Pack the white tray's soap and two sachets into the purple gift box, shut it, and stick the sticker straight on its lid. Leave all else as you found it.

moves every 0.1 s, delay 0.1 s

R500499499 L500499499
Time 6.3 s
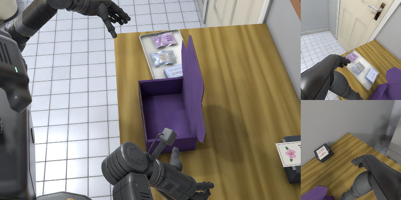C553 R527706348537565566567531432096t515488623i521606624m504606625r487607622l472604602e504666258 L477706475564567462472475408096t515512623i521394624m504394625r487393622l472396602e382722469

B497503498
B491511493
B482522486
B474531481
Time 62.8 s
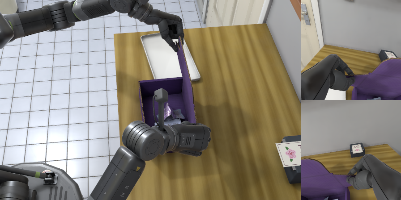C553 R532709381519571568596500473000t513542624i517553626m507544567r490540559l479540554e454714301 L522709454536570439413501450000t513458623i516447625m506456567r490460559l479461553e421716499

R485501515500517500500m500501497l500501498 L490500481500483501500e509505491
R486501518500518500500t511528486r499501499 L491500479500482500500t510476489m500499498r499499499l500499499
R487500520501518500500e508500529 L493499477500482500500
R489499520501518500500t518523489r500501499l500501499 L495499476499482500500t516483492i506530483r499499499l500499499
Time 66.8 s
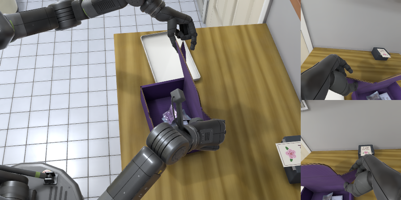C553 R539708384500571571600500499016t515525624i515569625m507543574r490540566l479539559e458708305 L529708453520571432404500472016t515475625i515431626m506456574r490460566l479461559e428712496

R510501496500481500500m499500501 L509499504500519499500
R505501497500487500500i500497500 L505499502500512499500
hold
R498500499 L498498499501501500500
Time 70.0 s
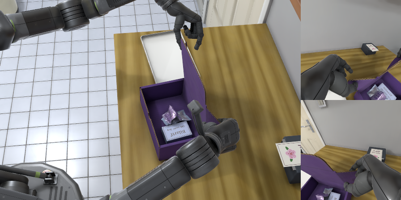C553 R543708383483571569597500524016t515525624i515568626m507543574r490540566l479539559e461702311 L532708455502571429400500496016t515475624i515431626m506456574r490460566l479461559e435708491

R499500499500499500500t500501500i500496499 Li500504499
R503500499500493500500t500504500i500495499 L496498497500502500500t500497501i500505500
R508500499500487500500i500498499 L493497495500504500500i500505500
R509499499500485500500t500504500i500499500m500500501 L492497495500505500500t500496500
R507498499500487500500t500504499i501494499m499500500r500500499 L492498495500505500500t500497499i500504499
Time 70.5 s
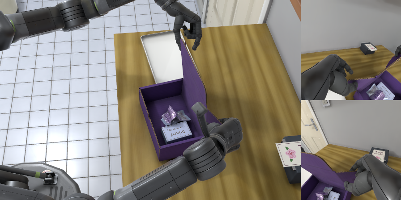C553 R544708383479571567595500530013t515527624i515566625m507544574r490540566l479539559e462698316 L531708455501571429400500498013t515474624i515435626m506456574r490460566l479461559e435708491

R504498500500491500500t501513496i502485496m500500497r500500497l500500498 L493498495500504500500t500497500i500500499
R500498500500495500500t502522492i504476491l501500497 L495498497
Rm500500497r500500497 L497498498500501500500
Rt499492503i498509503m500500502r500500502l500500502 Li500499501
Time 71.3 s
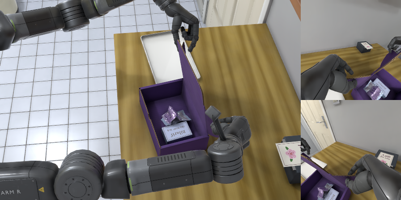C553 R547708383467571562589500546000t516537623i516555623m507544572r490540564l479539558e465680330 L528708453496571429400500505006t515468625i515437626m506456575r490460566l479461559e435709491

Ri503483492m500500497r500500497l500500498 Li501507500
Rt503520492i503483492m500500497l500500498 Li500506500
Rt503521491i503482491m500500497r500500497l500500498 Lt499500500i500505499
Ri502481490m500500497r500501497l501501498 Lt500492498i501508496m500500499r500500499
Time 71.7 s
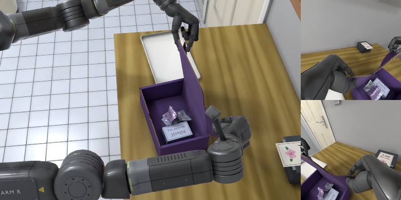C553 R547708382467571562589500546000t515540622i518552623m507544568r490540560l479540555e465681330 L528708453496571429400500505001t515467624i516445626m506456575r490460566l479461559e435709491

Ri503480490m500500497l500501498 Lt500499500i501503499r500500501
Li500499500
Rt503521491m500501498r500501498l500501498 Lt501491498i501509497m500500499r500500499l500499499
Lt502480493i503519491m500500497r500500497l500500498
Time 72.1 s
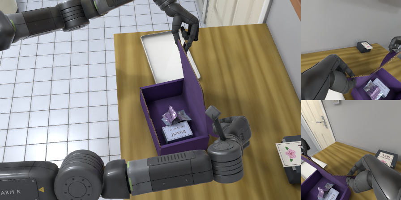C553 R547708383467571562589500546000t515540622i517552623m507544565r490541558l478540552e465681330 L528708453496571429400500505000t515466624i517449625m506456574r490460566l479461559e435709491

Lt503474489i505525487l501500497
Rt504521490i504480490m500500499r499501499l500501500 Lm500500497r500500497l501499497
Lt504475489m500500497r500500497l501499497
Li505524487m500500497r500500497
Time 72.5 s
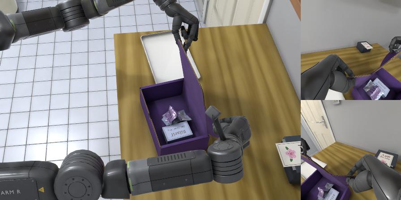C553 R547708383467571562589500546000t515540622i517552623m507545563r490542556l478542551e465680330 L528708453496571429400500505000t514463623i517451624m506456571r490460563l479461556e435709491

Lm500500497r500500497l500500498
Lm500500497r500500497l500500498
R497499499500501500500
R498499498500504500500 L498499499500497500500m500500497r500499497l500499498
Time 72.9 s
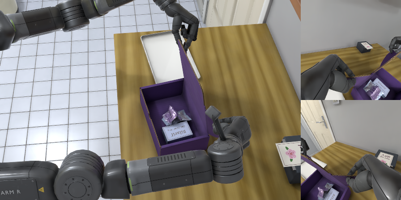C553 R547708383467571562589500546000t515540622i517552623m507545563r490542556l478542551e465680330 L528708453496571429400500505000t514463623i517452624m506456566r490460559l479460553e435709491

R495500497500508500500 L497499499500493500500
R492500497500510500500 L497499499501491500500
R491500497501511500500 L497499499501490500500m500499498r499499499l500499499
R492500498501514500500e492523473 L496500500500487499500
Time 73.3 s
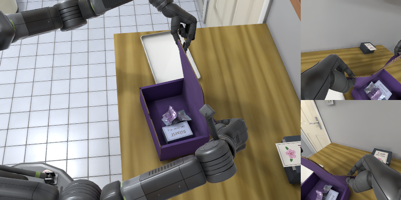C553 R546708382475571565593501536000t515540622i517552623m507545563r490542556l478542551e464694319 L528708453503571430400500495000t514463623i517452624m506456564r490459557l479459551e433710493

R491500498500517500500e491520471 L495500500500484500500
R490500498500518500500 L495500500500483500500r500498499
R490500498500519500500t505521491r500501500 L496500499500483500500
R490500499501519500500 L496501499500483500500
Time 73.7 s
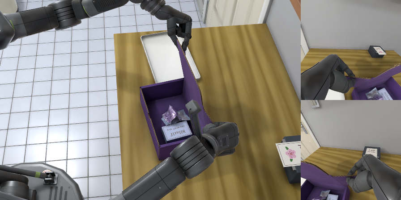C553 R543708381491571570599500512000t514541622i517552623m507545563r490542556l478542551e460703307 L527708453519571432404500473000t513463623i517452624m506455563r490457556l478458551e427712496

R490500499501519500500 L496501499500482500500
R491500499500519500500 L496501499500483500500
R491500499500519501500 L496501498500484500500t508476490
R490500500500519501500 L496501498500485500500
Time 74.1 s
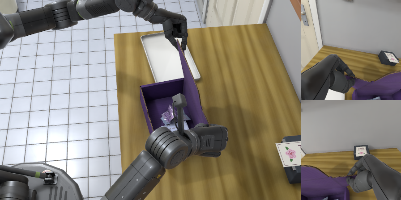C553 R540709380511571570599500485000t514541622i517553624m507545563r490543556l478542551e457707301 L526708454535570438413500451000t512462623i517451624m506455563r490457556l478458551e424714498

R488500501500519500500 L496501497500486500500
R487500502500518500500t507520491i504479489 L496501496501487500500
R487500503500517500500 L496501495501488500500
R487499503500517500500e502502510 L496501495500488500500e505502495
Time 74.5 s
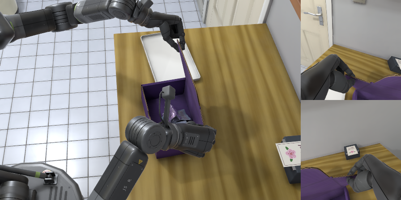C553 R536709380528571565592500460000t514541622i517553624m507545563r490543556l478542551e456710302 L525708454547571447424501435000t512462623i517451625m506455563r490457556l478458551e424716497

R488499503500516500500e503500511 L497501495500490500500
R492498503500510500500 L498501495500494500500t510477490
hold
hold
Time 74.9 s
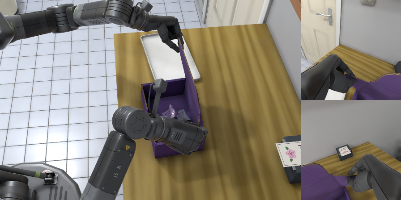C553 R533709380540571559583500444000t514541622i517553624m507545563r490543556l478542551e456711304 L524709454553570452432500426000t511461623i517451625m506455563r490457556l478458551e425716496

hold
Lt511477490i505524487
hold
hold
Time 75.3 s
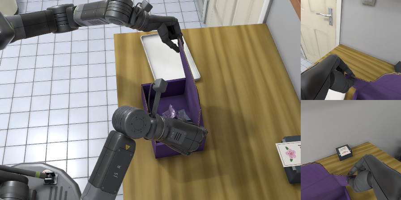C553 R533710380540571558583500444000t514541622i517553624m507545563r490543556l478542551e456711305 L524709454553570452433500426000t512461623i517451625m506455563r490457556l478458551e425716496

hold
Rt508520491
Lt512477490
hold
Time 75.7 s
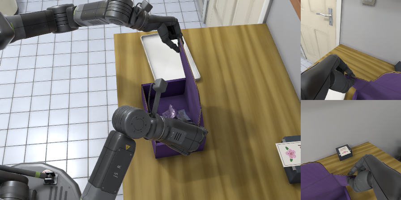C553 R533710380540571558583500444000t515541622i517553624m507545563r490543556l478542551e456711305 L524709454553570452433500426000t512461623i517451625m506455563r490457556l478458551e425716496

hold
hold
hold
hold
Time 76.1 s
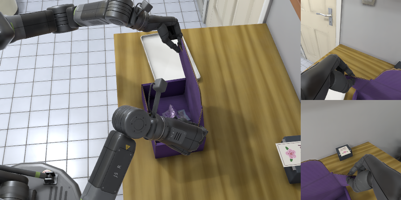C553 R533710380540571558583500444000t515541622i517553624m507545563r490543556l478542551e456711305 L524709453553570452433500426000t513461623i517451625m506455563r490457556l478458551e425716496

hold
hold
R500499500500497501500 L495501495500498501500
R501499498500494501500 L490501494500496501500
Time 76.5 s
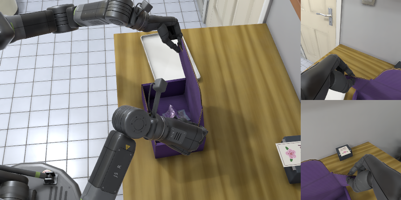C553 R533710380540571558583500444000t515541622i517553624m507545563r490543556l478542551e456711305 L524709453553570452433500426000t513461623i517451625m506455563r490457556l478458551e425716496

R502500497500493500500 L487502493501495500500t512477490
R502500497500493500500 L487502494501495500500
R502501496500493500500 L487502494500495501500
R502502496500493500500 L488501495500496501500
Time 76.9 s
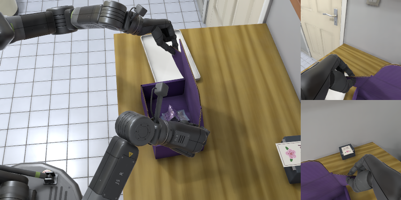C553 R534710379534571562588500453000t516541622i517553624m507545563r490543556l478542551e455711302 L520710452557570457439500421000t514462623i517451625m506455563r490457556l478458551e425718496

L492501497
R501501498 L496500498
hold
hold
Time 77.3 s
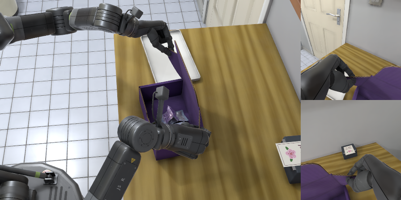C553 R534710379531570564590499457000t516540623i517552623m507545563r490543556l478542551e455711300 L517710451557570458441500419000t515462623i517451625m506455563r490457556l478458551e424718495

L500499499500499500500
hold
hold
hold
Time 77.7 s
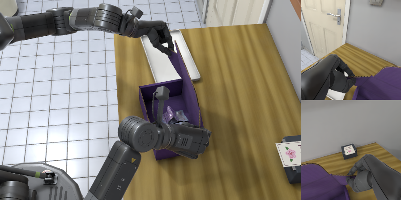C553 R534710379531570564590499457000t516540623i517552623m507545563r490543556l478542551e455711300 L517710451558570459442500419000t515462623i517451625m506455563r490457556l478458551e424718495

hold
hold
hold
R495502499500498501500 L494501496
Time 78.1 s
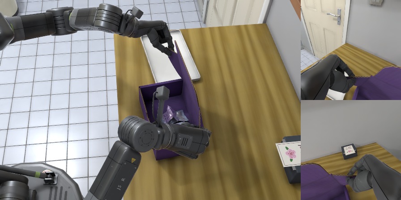C553 R534710379531570564590499457000t516540623i517552623m507545563r490543556l478542551e455711300 L517710451558570459442500419000t515462623i517451625m506455563r490457556l478458551e424718495

R491502500500497501500 L490501492
R490501503 L491500489
R491499506500502500500 L495498488500502500500
L498498490
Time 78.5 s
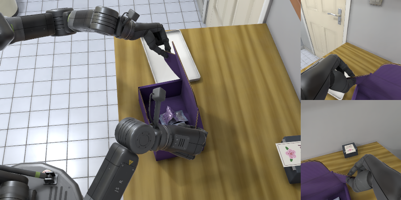C553 R532711379529571565591500459000t516541623i517553623m507545563r490543556l478542551e454712299 L514710449558571459442500419000t515462623i517451625m506455563r490457556l478458551e424719495

hold
hold
R498499501
hold
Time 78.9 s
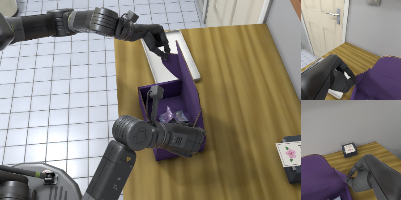C553 R531711380530571564591500458000t517540623i517552623m507545563r490543556l478542551e454712300 L514710448557571458441500419000t517463624i517451625m506455563r490457556l478458551e424719494

hold
hold
hold
hold
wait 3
